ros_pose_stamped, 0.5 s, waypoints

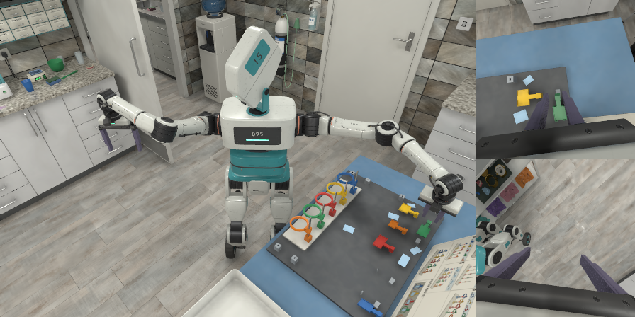R 170 -603 235, 0 0 -100, 0 -100 0, 128. L 376 703 70, -26 19 -95, 63 78 -2, 34. Base. Camera 1236 44 1079, -76 -9 -64, -8 100 -5
right_pose: {position: {x: 0.1705, y: -0.6034, z: 0.2348}, orientation: {x: -1.000, y: 0.000, z: 0.000, w: 0.000}}
right_gripper: {position: 0.1280}
left_pose: {position: {x: 0.3757, y: 0.7031, z: 0.0700}, orientation: {x: -0.330, y: -0.929, z: -0.047, w: 0.158}}
left_gripper: {position: 0.0343}
base: {forward: 0.0000, left: 0.0000, turn_left: 0.000}

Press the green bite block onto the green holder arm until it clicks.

right_pose: {position: {x: 0.1705, y: -0.6035, z: 0.2346}, orientation: {x: -1.000, y: 0.000, z: 0.000, w: 0.000}}
left_pose: {position: {x: 0.3771, y: 0.7055, z: 0.0692}, orientation: {x: -0.335, y: -0.927, z: -0.052, w: 0.159}}
